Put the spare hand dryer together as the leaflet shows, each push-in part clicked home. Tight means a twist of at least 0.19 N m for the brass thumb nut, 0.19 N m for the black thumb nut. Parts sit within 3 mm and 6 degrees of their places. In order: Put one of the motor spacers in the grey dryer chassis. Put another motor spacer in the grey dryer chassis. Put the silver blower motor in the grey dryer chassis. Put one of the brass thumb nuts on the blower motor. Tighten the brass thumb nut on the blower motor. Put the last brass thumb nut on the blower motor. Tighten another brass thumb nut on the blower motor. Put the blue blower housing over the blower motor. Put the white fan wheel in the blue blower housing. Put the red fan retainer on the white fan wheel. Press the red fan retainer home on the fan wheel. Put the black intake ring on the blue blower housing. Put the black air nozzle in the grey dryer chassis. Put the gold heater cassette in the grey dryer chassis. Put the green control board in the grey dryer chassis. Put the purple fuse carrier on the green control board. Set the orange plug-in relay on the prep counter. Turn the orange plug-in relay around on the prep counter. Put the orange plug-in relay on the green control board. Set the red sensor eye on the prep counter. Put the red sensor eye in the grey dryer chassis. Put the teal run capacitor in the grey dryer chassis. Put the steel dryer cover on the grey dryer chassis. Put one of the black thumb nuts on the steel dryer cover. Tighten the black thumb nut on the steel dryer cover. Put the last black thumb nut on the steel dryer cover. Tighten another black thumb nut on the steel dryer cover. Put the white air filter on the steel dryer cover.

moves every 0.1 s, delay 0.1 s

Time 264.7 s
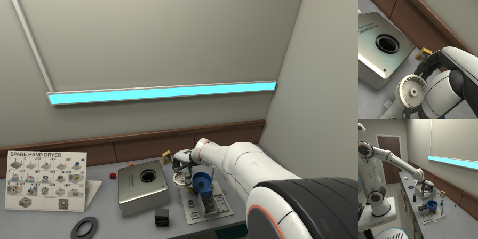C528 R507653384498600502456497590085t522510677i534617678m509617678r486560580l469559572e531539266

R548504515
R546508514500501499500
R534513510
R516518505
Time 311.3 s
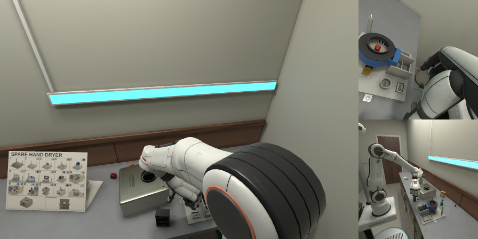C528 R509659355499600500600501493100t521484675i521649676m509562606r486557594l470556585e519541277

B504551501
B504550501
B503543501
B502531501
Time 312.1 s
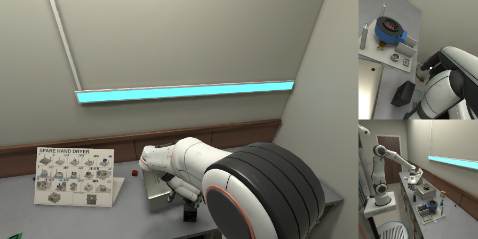C528 R510659355500600500600500492100t521484675i521649676m509562606r486557594l470556585e523541277

hold
hold
hold
hold
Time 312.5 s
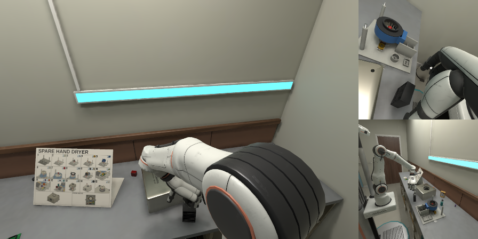C528 R510659355500600500600500492100t521484675i521649676m509562606r486557594l470556585e523541278

hold
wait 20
R501498500t500504501i500489502
R501497500t500509501i500484502
R501497499t500514501i500484501
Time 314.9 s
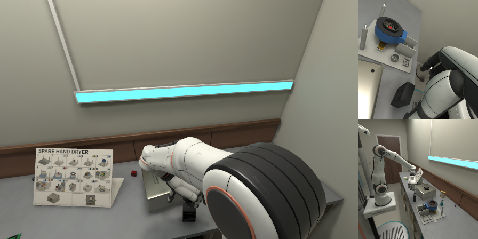C528 R510658355500600500600500492093t521487676i521641678m509562606r486557594l470556585e523541277

R501497499t500513500i500488500
R501499498t500512500i500488500
R501501498t500513500i500488500
R501503499t500513500i500495500
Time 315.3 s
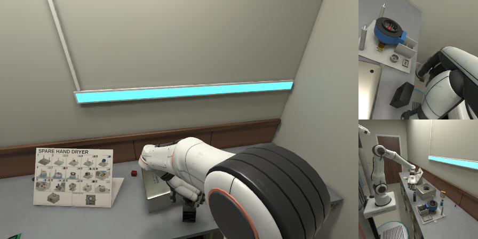C528 R510658355500600500600500492063t522506677i521620678m509562606r486557594l470556585e523541277

R501504499t500511500i500495500
R501505499t500501500i500496500m500500499l501500499
R501505499t499500500i500498500l501500500
R501505500t499500500i500499500
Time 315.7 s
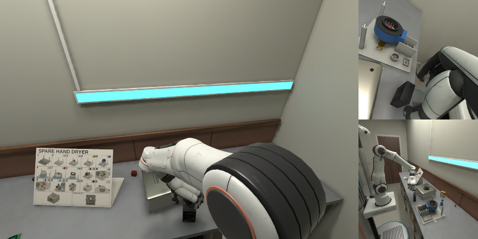C528 R510660355500600500600500493053t522514677i521615678m509562605r486557594l470556584e523541277

R501504500t500506500i500496500m500500499r500500499l500500499
R501504499t501502500i500499500m500500501r499500500l500499500
R501504499t500502500i500498500m500500501
R500503500i500502500r500500501l500500501
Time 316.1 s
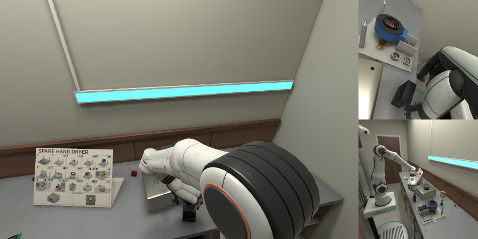C528 R510662355500600500600500492049t521517677i521613678m509562605r486557593l470555584e522541278

R500502500
R501502499
R501502499
R501502500
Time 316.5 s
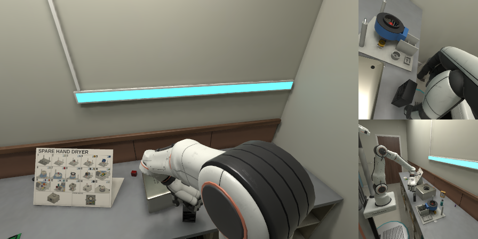C528 R510663354500600500600500492049t521518677i521615678m509562606r486557594l470555585e522541279

hold
hold
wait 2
R504506500
R507512500
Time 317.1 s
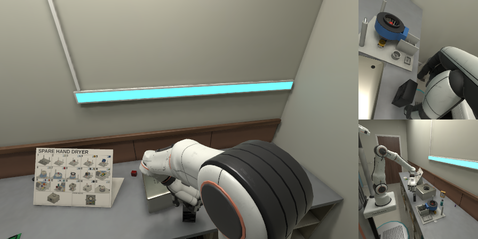C528 R510664355500600500600500492049t521518677i521615678m509562606r486557594l470555585e521541280

R507514500
R504513500
R501511500
R501508499500501500500
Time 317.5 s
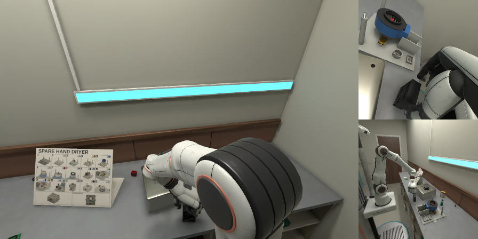C528 R512670355500600500600500492049t521518677i521615678m509562606r486557594l470555585e520542283

R501504499
hold
hold
Rt500503500i500497500
Rt500505500i500495500
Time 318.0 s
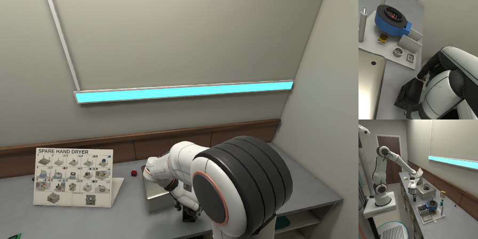C528 R512672355500600500600500492048t521518677i521614678m509562606r486557594l470555585e519542284

Rt500505500i500495500
Rt500505500i500495500
Rt500504500i500495500
Rt500504500i500495500
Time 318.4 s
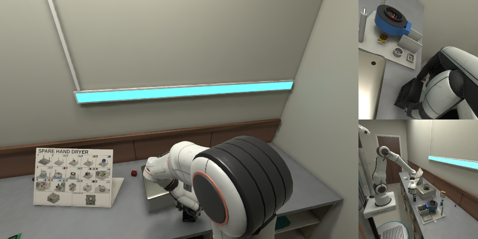C528 R512672355500600500600500492039t521524677i522608678m509562606r486557594l470555585e519542284

Rt500504500i500495500
Rt500506499i500494499m500500499r500500499l500500499
Rt502520496i502481496m500500496r500500496l500501497
Rt503533492i504468491m500499495l501501496
Rt503537491i504464490m500500495r500500496l501501496
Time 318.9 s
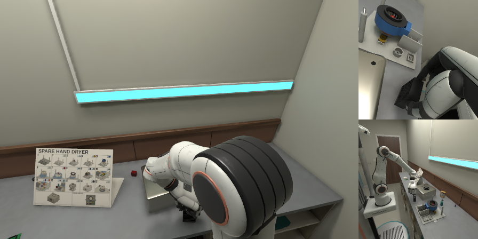C528 R512672355500600500600500492034t521528676i522604678m509562602r486557591l470556582e519542284

Rt503538490i504463489m500500495r500500496l501501496
Rm500500496r500500496
Rm500500496r500501496l501501497
Ri506463490m500500496r500501496l500501497
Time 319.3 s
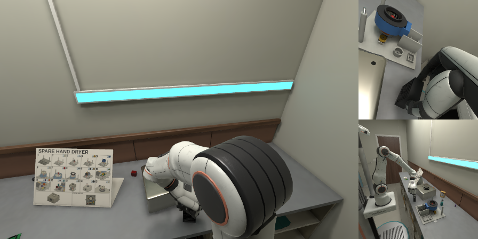C528 R512672355500600500600500492034t521528676i520604677m509562596r486557586l470557578e519542284

R500498500m500500496r500501496l500501497
R500493500m500500496r500501496l500501497
R501485500
R506475500500499500500m500502498r499502498l500501498
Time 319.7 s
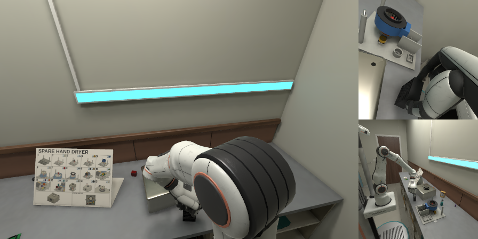C528 R512670355500600500600500492034t521528676i522604678m509562591r486558582l469559574e520542283

R513468502500498500500
R528472505500497500500
R543480508499496500500t503537490m500501499r500502499
R551484509500495500500
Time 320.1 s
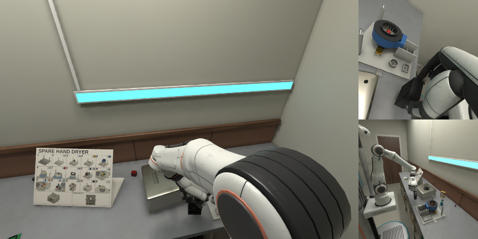C528 R521658357499600500600501496034t521528676i522604678m509564590r486560580l469560573e526540275

R552485510500494499500
R551485509500494498500
R551486510501495498500
R552485510501495499500
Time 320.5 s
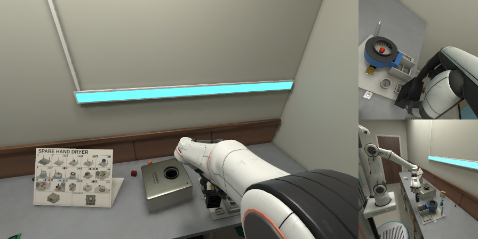C528 R546651361499600499600501505035t521528676i522604678m509564589r486561580l469560573e531539265

R551486510501494499500
R549490510501494498500
R544496508501495498500
R527507505
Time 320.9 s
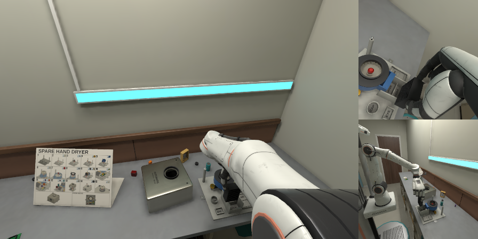C528 R565647365498600499599502513035t521528676i522604678m509564589r486561580l469560573e531539262

R510515502
R501512500
hold
hold
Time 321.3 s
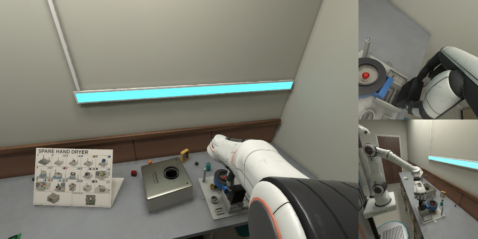C528 R570651366499600500599501514035t521528676i522604678m509564589r486561580l469560573e531539265

hold
R500503501500499499500
R500507502
R500508501
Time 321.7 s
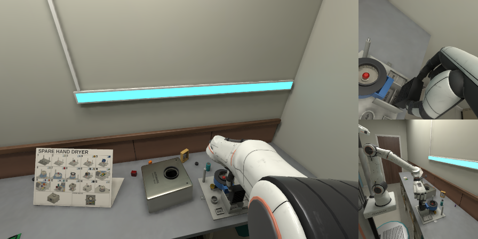C528 R570653367500600500599500515035t521528676i522604678m509564589r486561580l469560573e531539266

R500506500
R500506500
R500506499
R500503499
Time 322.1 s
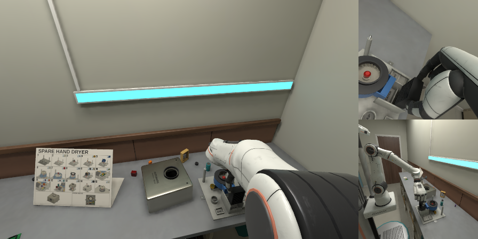C528 R570656367500600500599500515035t521528676i522604678m509564589r486561580l469560573e531539268

hold
R500499500
hold
R500501500
R500508500
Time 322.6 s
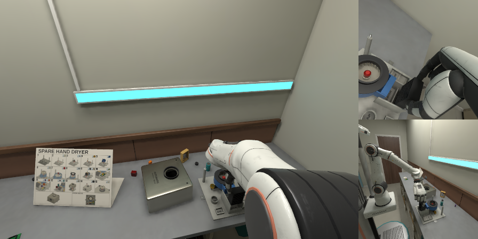C528 R570656367500600500599500515035t521528676i522604678m509564589r486561580l469560573e531539268

R500515499
R500516499
R500513499
R500513499
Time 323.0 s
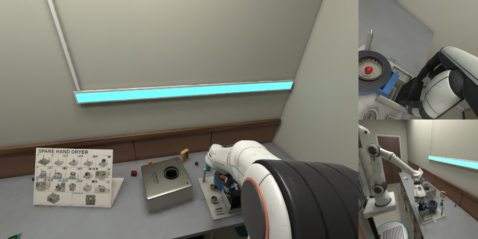C528 R570662367500600500599500515035t521528676i522604678m509564589r486561580l469560573e531540271

R500515499
R500517500
R500516500
R500510499
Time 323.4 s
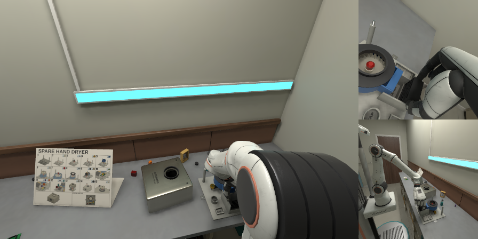C528 R570670367500600500599500515035t521528676i522604678m509564589r486561580l469560573e532540277

R500502499
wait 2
Rt501519496i502481496
R500501499t501500500i500499500
Rt500499500i500501500
Rt500499500i500501500
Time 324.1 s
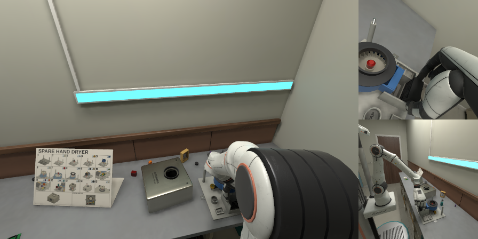C528 R570670367501600500599499515037t521526676i521606678m509564589r486561580l469560573e532540277

Rt500499500i500501500
Rt500498500i500502500
Rt500495500i500505500m500498506r500497504l501497503
Rt500496500i500505500m500497510r500496505l500498504
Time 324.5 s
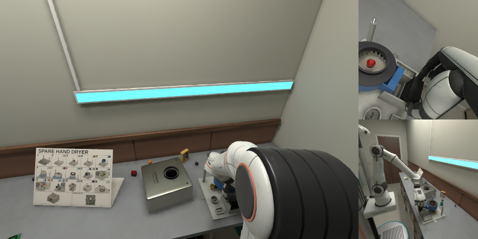C528 R570670367501600500599500515042t521523676i521609678m509563591r486560581l469559573e532540277

R500499500t500498500i500502500m500498511r500498509l501497508
Rm500500509r500499507l500499505
Rr500500503
Rm500500503r500500503l500500502
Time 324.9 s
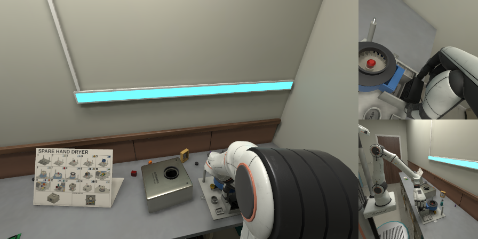C528 R570670367500600500599500515044t521521676i521611678m509562603r486557589l469556580e532540277

Rm500500502r500500503l501500502
Rl501500502
Rr500500502l501500502
R500497499t500497500i500504500
R500491500l500499502
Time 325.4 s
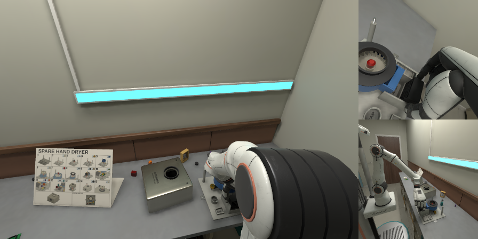C528 R570670367500600500599500515044t521521676i521611678m509562605r486557593l470556583e532540277

R500482500
R499469502
R495463509500498500500
R485468523499495500500
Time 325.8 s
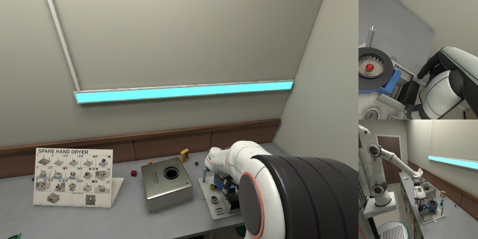C528 R569660368501600500599499515048t521519676i521615678m509562605r486557593l469555585e531540270

R476478535499493500500
R471492543499492500500
R470500545500492501500
R469503546501491501500
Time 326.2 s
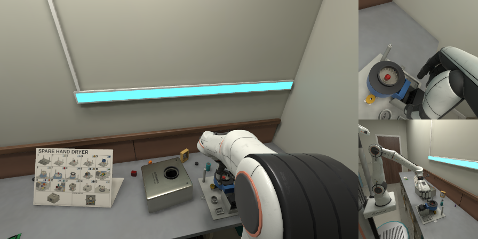C528 R560652381501600499597499524048t521519676i521615678m509562605r486557593l469555585e530540277

R470503545501491501500
R469503545501491501500
R469503545501491501500
R469502546501491501500
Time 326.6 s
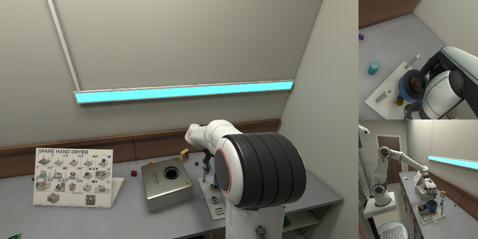C528 R547654400501600499593500536048t521519676i521615678m509562605r486557593l469555585e528544292

R470502545502491501500
R470502545502491501500
R470502545502491500500
R470502545501491500500
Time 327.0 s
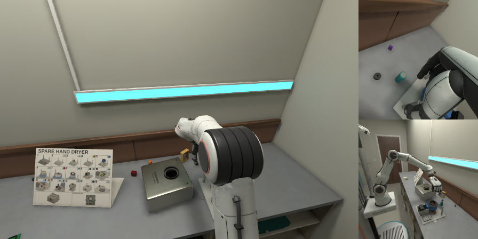C528 R534655420501600499588500548048t521519676i521615678m509562605r486557593l469555585e523551307

R470502544501492501500
R470502545502491501500
R471504544502491501500
R472507542502492501500
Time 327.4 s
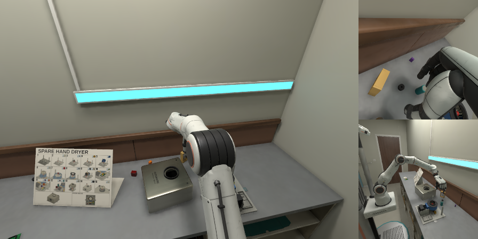C528 R520656440501600498580500559048t521519676i521615678m509562605r486557593l469555585e518561321

R477512535502493501500
R487517519
R497517506
R501509500
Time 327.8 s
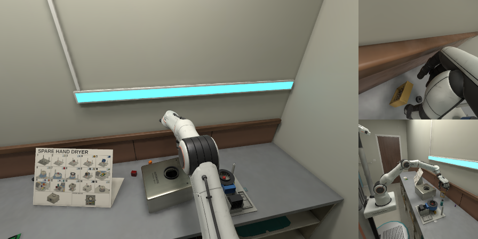C528 R510662455501600498575501567048t521519676i521615678m509562605r486557593l469555585e514574332

hold
hold
hold
hold
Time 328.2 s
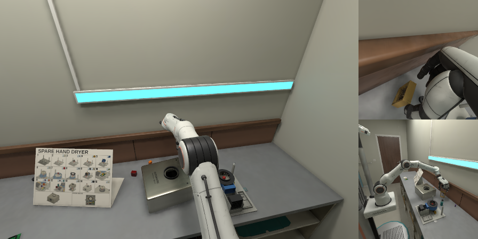C528 R510664455500600500575500567048t521519676i521615678m509562605r486557593l469555585e514574332

R501500499
hold
hold
R501507502
R500515504
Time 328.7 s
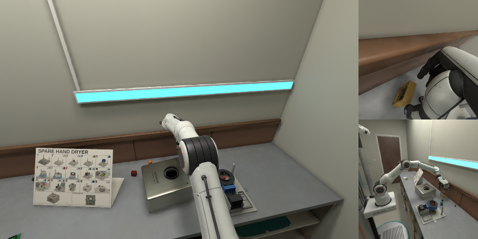C528 R510664455500600500575500567048t521519676i521615678m509562605r486557593l469555585e514573332

R500517503
R500510500
R501504499
hold
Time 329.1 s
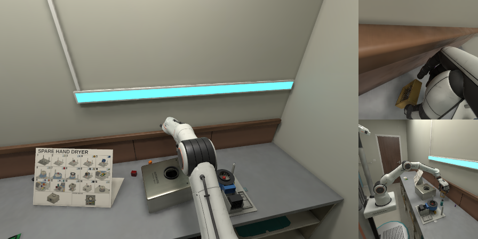C528 R510671456500600500575500566048t521519676i521615678m509562605r486557593l469555585e513577334

R501499499
hold
Rt500504500i500497500
Rt500506500i500495500
Rt500506500i500495500
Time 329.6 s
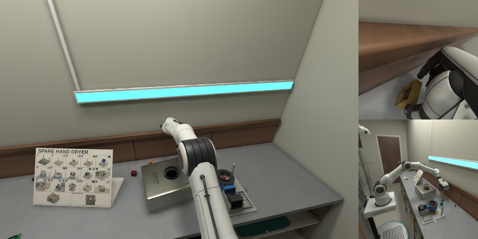C528 R511671456500600500575500567047t521519676i521615678m509562605r486557593l469555585e513577334

Rt501504500i500495500
Rt500503500i500495500
Rt500503500i500495500
Rt500504500i500495500
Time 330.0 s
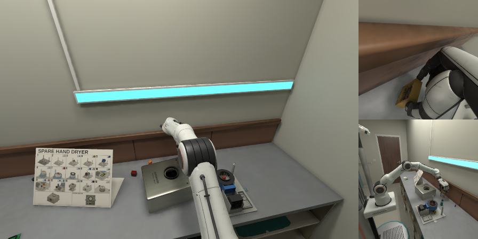C528 R511671456500600500575500567038t521525676i521608678m509562605r486557593l469555585e513577334

Rt501506499i501494499m500500499l501501499
Rt502520496i502481496m500500496r500500497l501501497
Rt503533492i504468492m500499495r500500496l501501496
Rt503536491i504465491m500500495r500500496l501500496
Rt502537491i504463490m500500495r500500496l501501496
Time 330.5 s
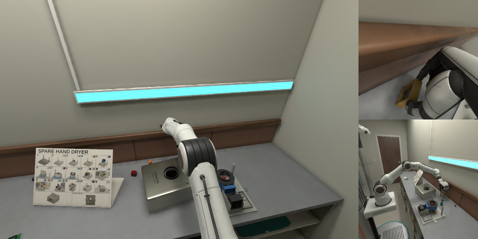C528 R511671456500600500575500567034t522528676i522605678m509561602r486557591l470556582e513577334

Rm500500496r500500496l501501497
Rt503538490m500500496r500501496l500501497
Rm500500496r499501496l500500497
R500498499m500500496r499501496l500501497
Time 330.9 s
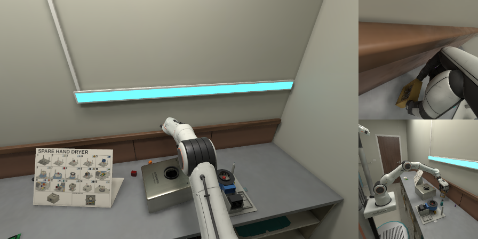C528 R511671456500600500575500567033t521528676i521604678m509562595r486558585l470557577e513577334

R500492499m500500496r499501496l500501497
R500484499
R501471498t503537490m500502498r500502498l500501498
R502462494
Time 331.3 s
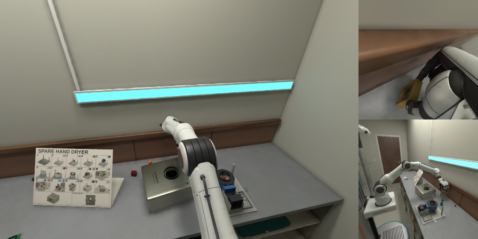C528 R510667456500600500575500567033t521528676i521605678m509562591r486559581l469558573e514575333

R504456482
R506457469m500501499r499502499
R508457463
R509459462499501500500
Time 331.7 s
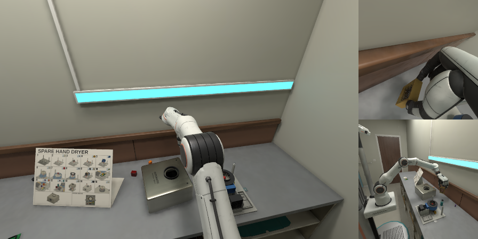C528 R512650449500600501575500567034t521528676i521605678m509564590r486560580l469559572e516565324

R513463460499502500500
R518468458499504500500
R524474456499506500500
R529481456498508500500
